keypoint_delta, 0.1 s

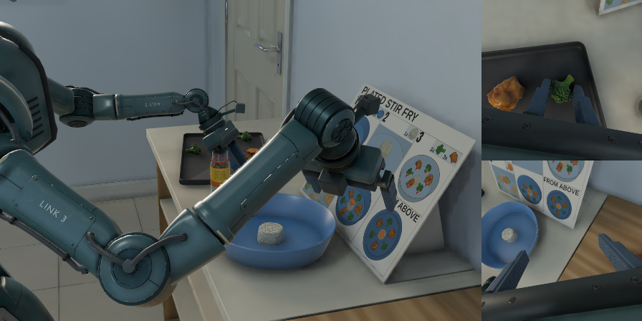R 177 391 852, 33 76 55, 85 1 -53, 110. L 7 588 1436, 56 80 -20, -33 -1 -94, 35. Base. Camera 611, 0 37 93, 100 -1 0

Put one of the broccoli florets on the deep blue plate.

R500500500 L500492500502500504499500496 B500500500
